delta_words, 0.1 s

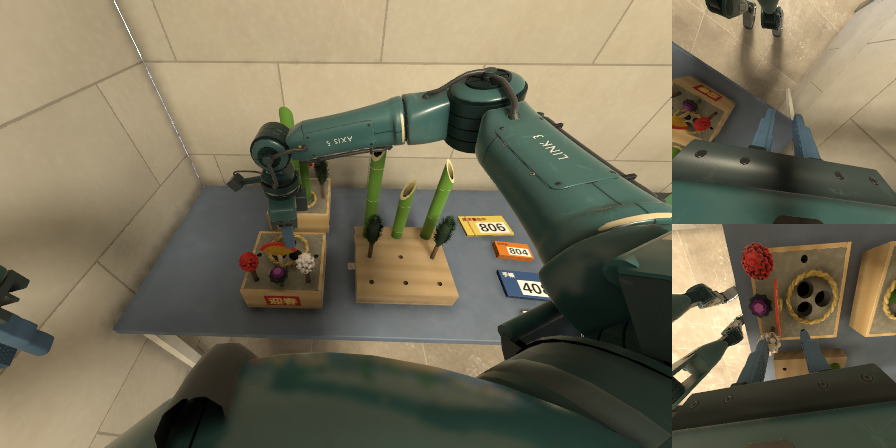R -102 408 366, -1 100 0, -14 0 99, 44. L -350 292 91, 1 100 0, -93 0 -37, 24. Base. Head -22 46. Camera 636, 0 72 70, 100 0 0

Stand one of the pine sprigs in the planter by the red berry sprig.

R right 23 up 6 away 8 ccw 9 open 5 L up 1 B500500500
